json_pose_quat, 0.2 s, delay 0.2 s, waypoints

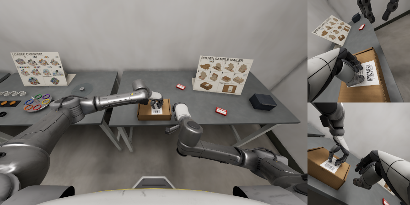R 500 -129 181, 43 0 -90, 90 -1 43, 21, tips 15 32 134, 25 69 135, 7 69 135, -12 70 132. L 615 -20 92, -1 3 -100, -37 93 3, 18, tips 16 -34 134, 25 -67 136, 6 -67 135, -11 -68 131. Base. Head 0 50. Camera 131 0 721, 64 0 -77, 0 -100 0
{"right": {"position": [0.500, -0.129, 0.181], "rotation": [0.155, 0.692, 0.688, 0.154], "gripper": 0.021, "thumb": [0.015, 0.032, 0.134], "index": [0.025, 0.069, 0.135], "middle": [0.007, 0.069, 0.135], "ring": [-0.012, 0.070, 0.132]}, "left": {"position": [0.615, -0.020, 0.092], "rotation": [0.003, 0.186, -0.982, -0.015], "gripper": 0.018, "thumb": [0.016, -0.034, 0.134], "index": [0.025, -0.067, 0.136], "middle": [0.006, -0.067, 0.135], "ring": [-0.011, -0.068, 0.131]}, "base": [0.000, 0.000, 0.000], "head": [0.000, 0.872]}

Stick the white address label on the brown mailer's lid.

{"right": {"position": [0.501, -0.129, 0.180], "gripper": 0.022, "thumb": [0.015, 0.031, 0.135], "ring": [-0.012, 0.069, 0.132]}, "left": {"position": [0.615, -0.020, 0.097], "rotation": [0.000, 0.186, -0.982, -0.011], "thumb": [0.015, -0.034, 0.134], "index": [0.025, -0.067, 0.135]}, "base": [0.000, 0.001, 0.000]}
